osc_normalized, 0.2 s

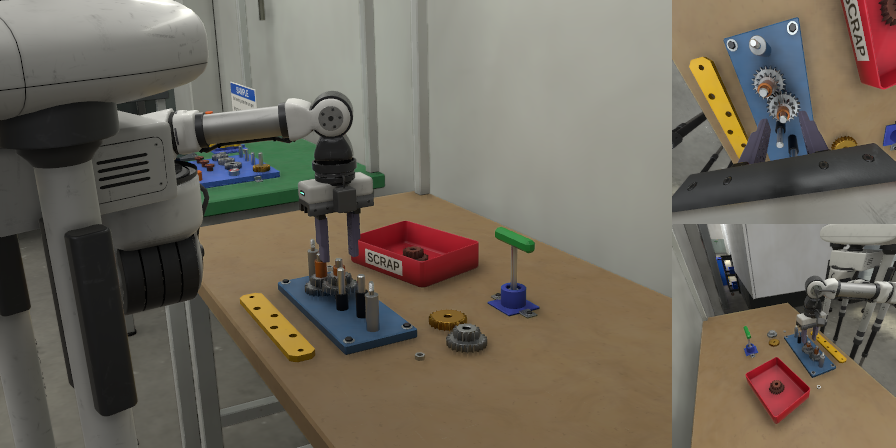R 625 141 918, 0 0 -100, 97 -25 0, 40. Base. Camera -105 -815 1340, 58 76 -30, 79 -62 -5

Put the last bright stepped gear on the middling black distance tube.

[0.022, -0.137, 0.093, 0.000, 0.000, 0.000, 0.18, 0.000, 0.000, 0.000]
